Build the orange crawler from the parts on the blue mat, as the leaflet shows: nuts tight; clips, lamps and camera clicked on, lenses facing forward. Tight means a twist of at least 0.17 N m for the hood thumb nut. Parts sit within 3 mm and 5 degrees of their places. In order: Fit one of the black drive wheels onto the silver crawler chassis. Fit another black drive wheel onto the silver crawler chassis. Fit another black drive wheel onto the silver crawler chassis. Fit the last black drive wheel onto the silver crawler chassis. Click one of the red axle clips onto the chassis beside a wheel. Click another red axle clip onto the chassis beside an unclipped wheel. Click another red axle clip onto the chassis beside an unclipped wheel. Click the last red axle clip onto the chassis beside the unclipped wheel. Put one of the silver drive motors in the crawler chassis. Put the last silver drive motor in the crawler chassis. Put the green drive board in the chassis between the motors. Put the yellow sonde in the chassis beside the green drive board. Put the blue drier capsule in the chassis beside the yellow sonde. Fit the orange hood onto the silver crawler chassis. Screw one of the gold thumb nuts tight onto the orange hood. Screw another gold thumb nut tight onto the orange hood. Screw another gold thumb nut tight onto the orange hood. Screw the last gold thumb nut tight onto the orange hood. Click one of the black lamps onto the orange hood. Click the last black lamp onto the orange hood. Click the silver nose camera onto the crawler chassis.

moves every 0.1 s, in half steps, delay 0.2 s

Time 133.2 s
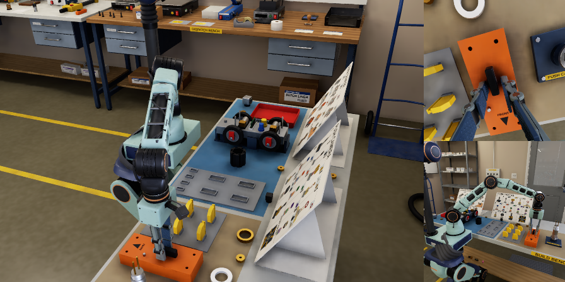C531 R464697438500600500464500407016e465605523

hold
hold
hold
Re511502500
Re523506499
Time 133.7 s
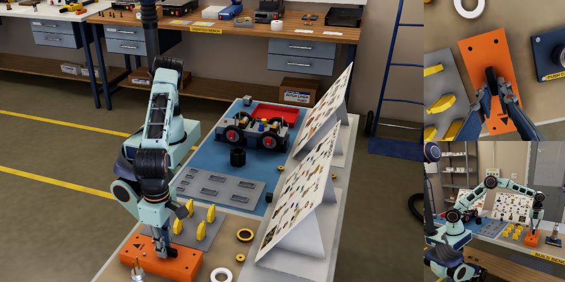C531 R464697438500600500464500407013e465605523

R500500500e532510500
Re532512500
R500502500e532512500
Re534514499
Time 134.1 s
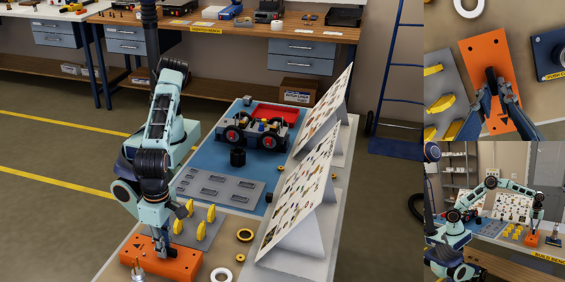C531 R464697438500600500464500407013e469606523

R503490501
R504460505
R507432517
R521420541
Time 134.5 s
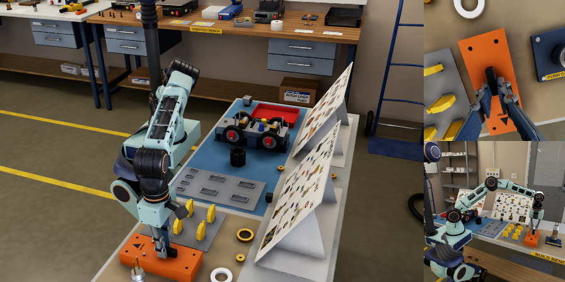C531 R464696438500600500464500407013e475607524

R537428565
R545442581e525440578
R548460589
R550476594
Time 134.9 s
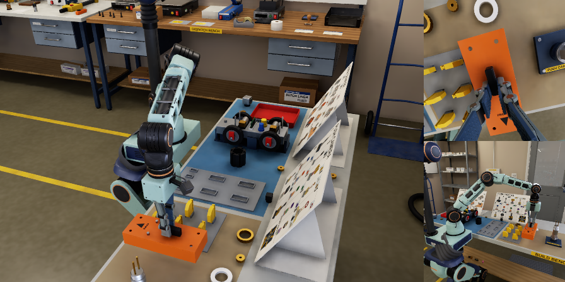C531 R470680448500600499464499407013e478595538

R553484595503500501500
R553486595
R553486595
R551486596
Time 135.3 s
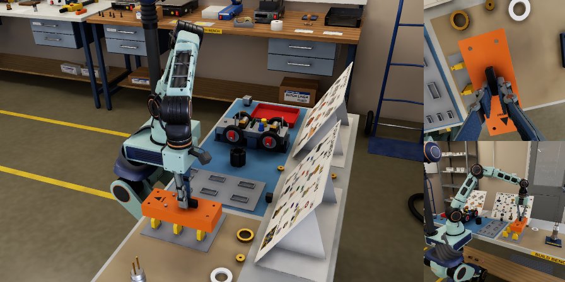C531 R479676466500600499464499407013e479586552

R551486596
R553486597
R550486594
R550486594
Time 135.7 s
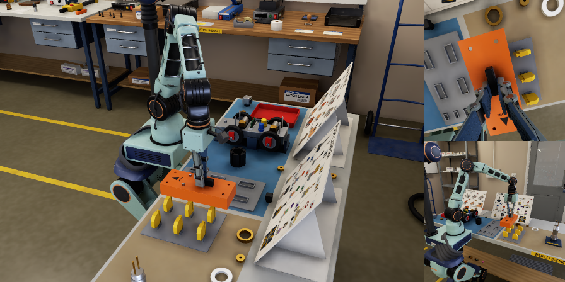C531 R492673490500600499464499407013e470576573

R553486595
R553486595
R550486594501500502500
R550486594
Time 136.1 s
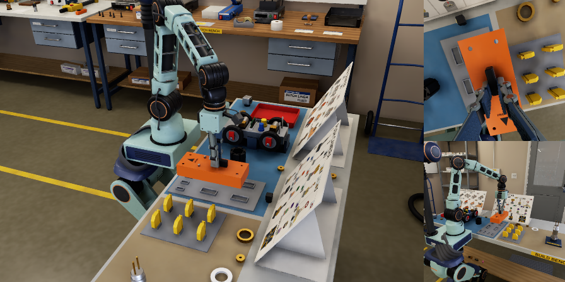C531 R503670510501600499464500407013e458573583

R553486595
R553486595
R550488594
R552488593502500499500e482500498
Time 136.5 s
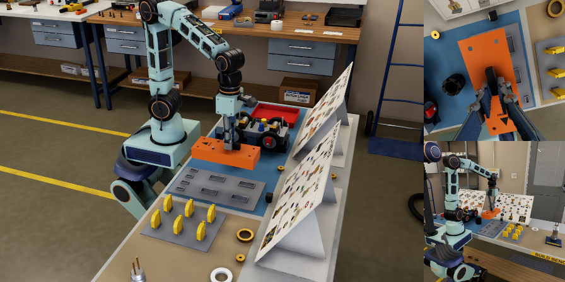C531 R514668531500600499464499407013e450572587

R553486595
R553486595
R553486595
R553486595
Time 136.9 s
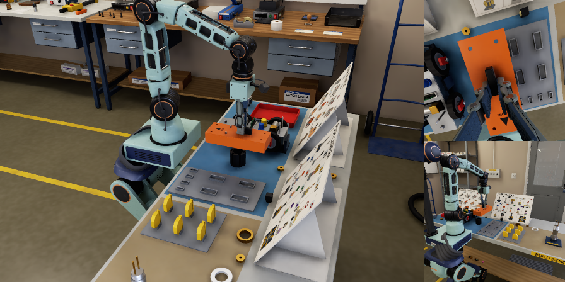C531 R524666550500600499464499407013e447572587

R546490585
R537496567
R522500541
R510500520
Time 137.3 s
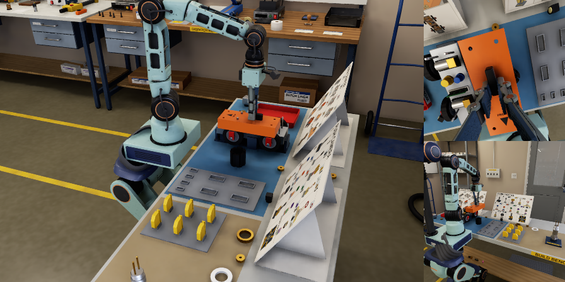C531 R535663570500600499464499407013e451572589

hold
hold
hold
hold
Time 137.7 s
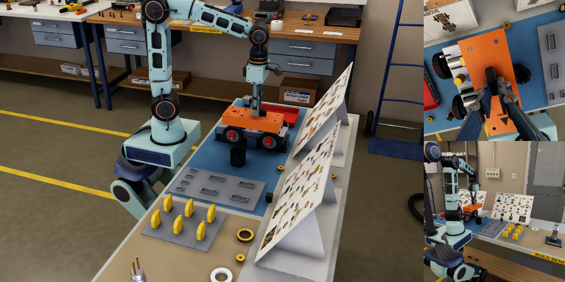C531 R538663576500600500464500407013e453572589

hold
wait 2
Re498500490
hold
R501500502500500500500e497500488
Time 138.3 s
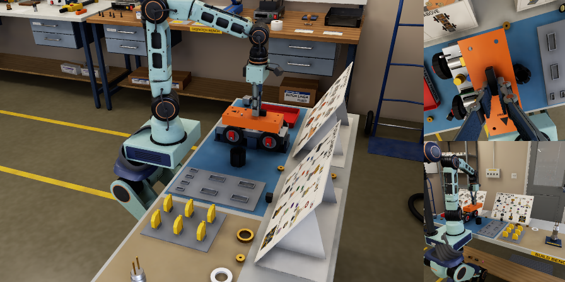C531 R538663575500600500464500407013e453572589

Re497500488
R500498500
Re497500488
hold
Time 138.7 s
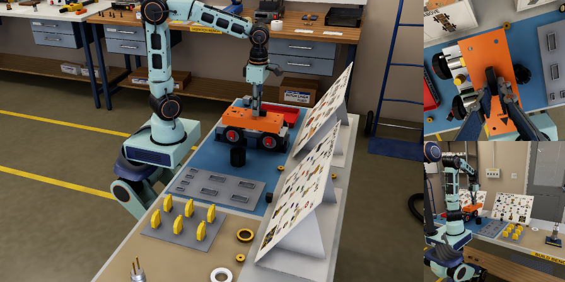C531 R538663575500600500464500407013e453572586

Re497502482
hold
Re497502477
Re497502471
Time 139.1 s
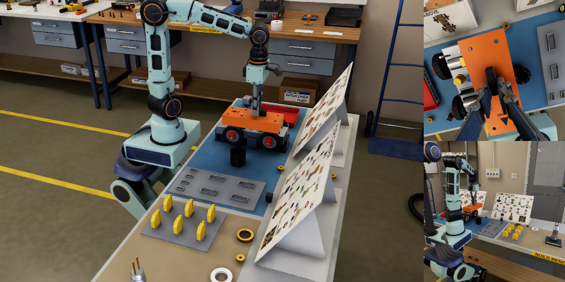C531 R538663575500600500464500407013e452572583

R500500500500500500500e496504469
R499500498e498506467
R499498498e496508458
Re498510451
